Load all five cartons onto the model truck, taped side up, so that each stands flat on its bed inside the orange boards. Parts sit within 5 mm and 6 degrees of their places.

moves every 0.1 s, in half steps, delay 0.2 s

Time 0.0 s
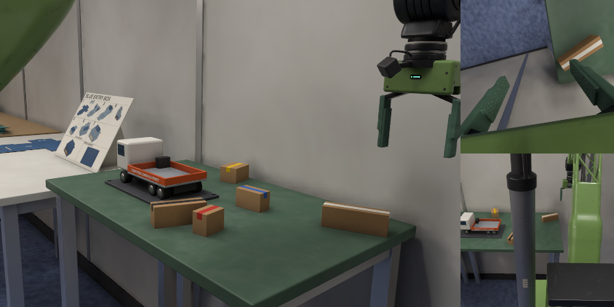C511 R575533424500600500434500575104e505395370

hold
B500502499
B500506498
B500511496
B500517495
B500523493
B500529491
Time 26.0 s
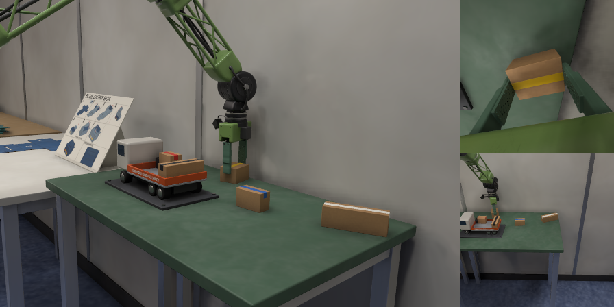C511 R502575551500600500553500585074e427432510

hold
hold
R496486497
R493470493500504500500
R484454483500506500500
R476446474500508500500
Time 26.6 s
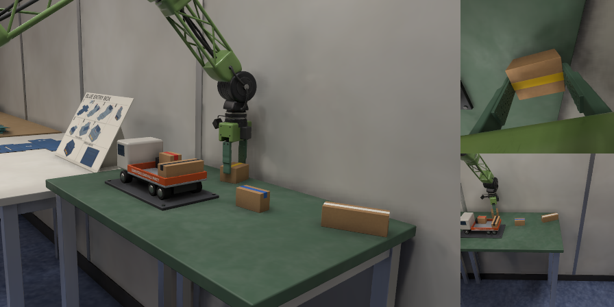C511 R501574551500600500553500585074e427432510

R461438460500510500500
R453432450500510502500
R446434443500512502500
R442442441500512502500
R438446438500512500500
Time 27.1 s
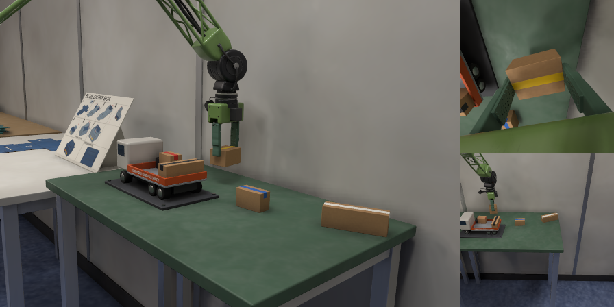C511 R493559542500600500560500580074e417418502

R437452436500512500500
R435458434500512502500
R435466434500512502500
R440480439498510502500
R447494446498508502500
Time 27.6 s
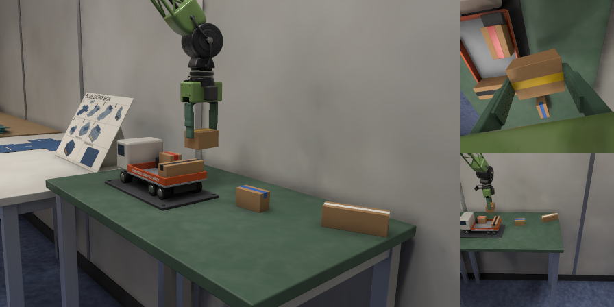C511 R476545525500600501569499573074e402400490

R460514458500508502500
R472526470500506500500
R484528485500504500500
R495522495500504500500
R498512498
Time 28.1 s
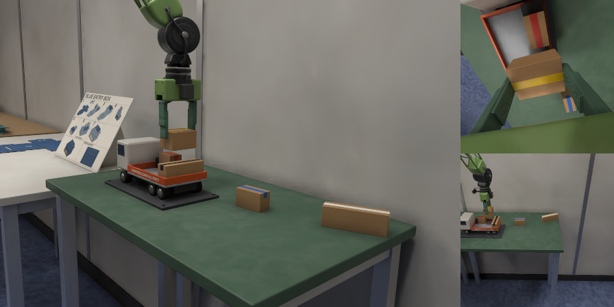C511 R464545512500600500574500567074e395393482

R500504500
hold
hold
R500506500
R500514500
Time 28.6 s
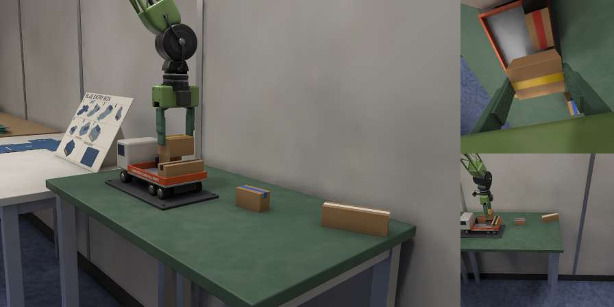C511 R463548512500600500575500566074e397394483

R502524500
R500528498
R500528498
R500528500
R500526500
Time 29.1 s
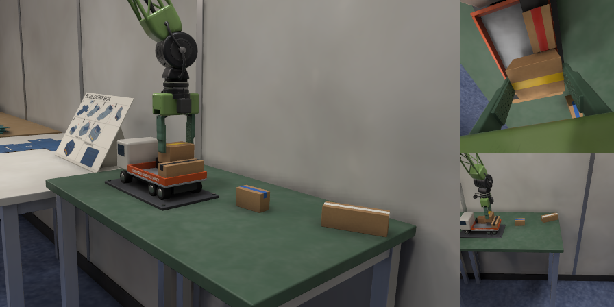C511 R463554511500600500575500566074e400397484

R502526500
R502522500
R504518501
R504510501
R502508500
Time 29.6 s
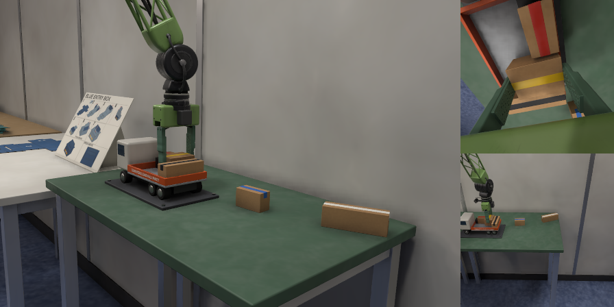C511 R463561512500600500575500566074e404400486

hold
hold
hold
R500500500498500500510
R500500500498500500508
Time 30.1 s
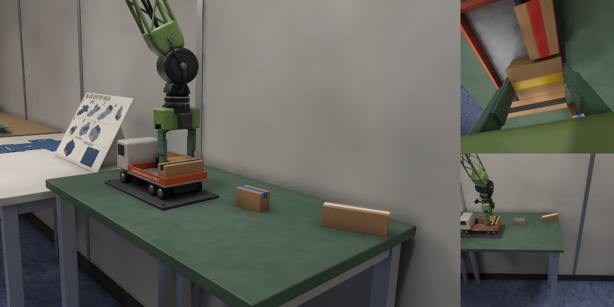C511 R464562512500600500575500566074e406402487

hold
hold
R500490500
R500474500
R500458500
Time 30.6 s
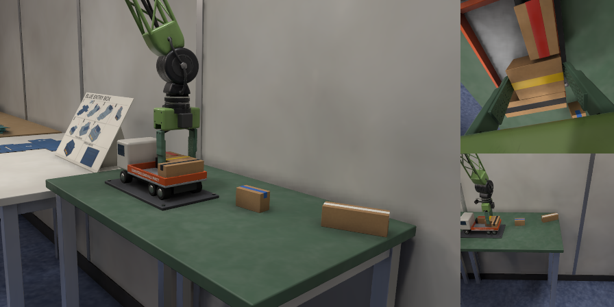C511 R464562512500600499575500566082e406402487

R500448500
R509450495500498500500
R524460487500496500500
R546470477500494500494
R566480463500492500500
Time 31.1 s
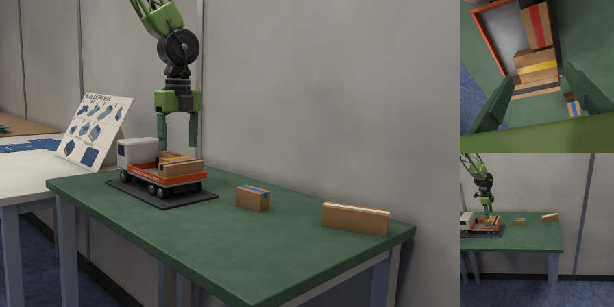C511 R465550511500600500575500567082e399396484

R582488454500490500489
R591494449500490500500
R593498447500490500492
R595504447500488500500
R595508447500488500500
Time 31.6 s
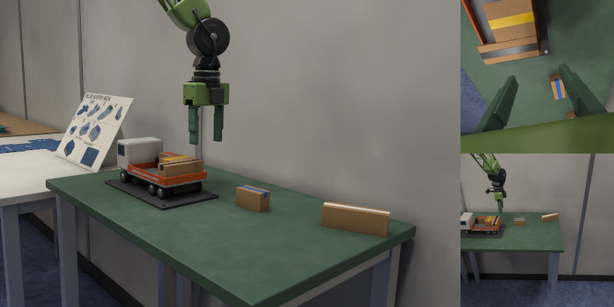C511 R485546499500600500569500573066e406399476

R595508447500490500500
R595510447500490498500
R593512447500488498500
R593514447500488498500
R595516447500488498500
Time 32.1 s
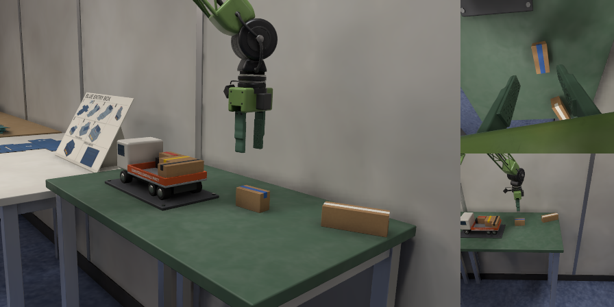C511 R511548485500600500561500579061e422410468

R593518447500488500500
R593520447498490500500
R593522449498490498500
R592524451500488498500
R586524452500490498500
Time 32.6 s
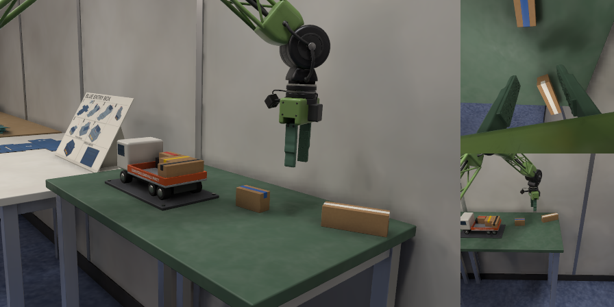C511 R536553470499600500552501586061e438425460

R577526457500490498500
R564524463500492498500
R551526471500494500500
R535526481500494500500
R522522489
